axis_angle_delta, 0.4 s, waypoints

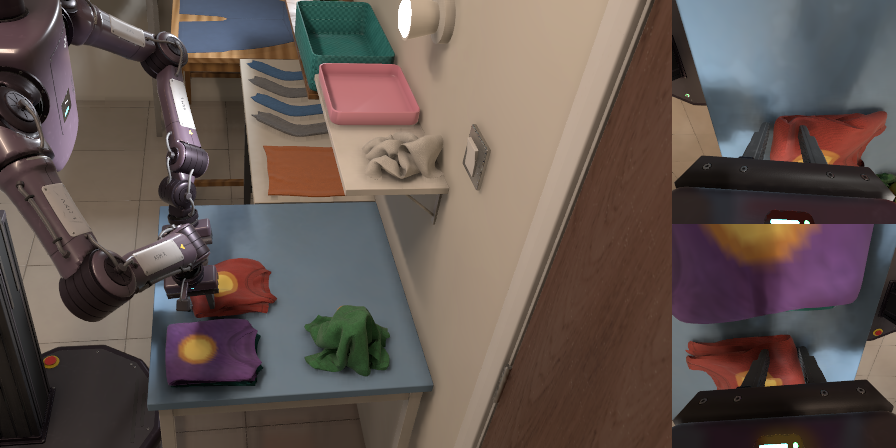R 372 -102 18, 16 22 -96, -99 4 -15, 42. L 360 15 18, 16 -22 -96, 99 3 16, 41. Base. Camera 410 -1249 1203, 17 76 -63, 99 -14 9

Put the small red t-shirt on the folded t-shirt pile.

right position: 0.3 0.0 -0.1; rotation: -0.45 0.79 -0.41 0.2; gripper: 3.7
left position: 0.3 0.1 0.0; rotation: 0.27 0.93 -0.23 0.2; gripper: 3.7
base: 0.0 0.0 0.0
